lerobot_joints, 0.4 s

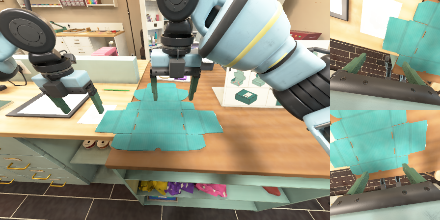R joints 132 11 -67 84 97 -115 75, 499 -25 1032, 0 0 -100, 2 -100 0, 95. L joints 143 51 -92 104 106 -101 55, 495 266 981, -1 0 -100, 1 -100 0, 102. Torso joints 313. Base. Head 0 42. Camera 227 0 1220, 74 0 -67, 0 -100 0
{"right_j1.pos": 131.9, "right_j2.pos": 11.0, "right_j3.pos": -67.5, "right_j4.pos": 84.4, "right_j5.pos": 96.8, "right_j6.pos": -114.6, "right_j7.pos": 75.4, "right_grip.pos": 86, "left_j1.pos": 143.4, "left_j2.pos": 51.4, "left_j3.pos": -91.7, "left_j4.pos": 104.3, "left_j5.pos": 106.2, "left_j6.pos": -100.6, "left_j7.pos": 54.6, "left_grip.pos": 93, "t1.pos": 313.0, "forward.pos": 0.0, "left.pos": 0.0, "turn_left.pos": 0.0, "pan.pos": 0.0, "tilt.pos": 42.0}

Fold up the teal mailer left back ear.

{"right_j1.pos": 134.3, "right_j2.pos": 14.7, "right_j3.pos": -76.8, "right_j4.pos": 83.5, "right_j5.pos": 98.0, "right_j6.pos": -101.7, "right_j7.pos": 43.1, "right_grip.pos": 62, "left_j1.pos": 143.4, "left_j2.pos": 51.4, "left_j3.pos": -91.6, "left_j4.pos": 104.3, "left_j5.pos": 106.2, "left_j6.pos": -100.6, "left_j7.pos": 54.6, "left_grip.pos": 37, "t1.pos": 312.8, "forward.pos": 0.0, "left.pos": 0.0, "turn_left.pos": 0.0, "pan.pos": 0.1, "tilt.pos": 42.0}
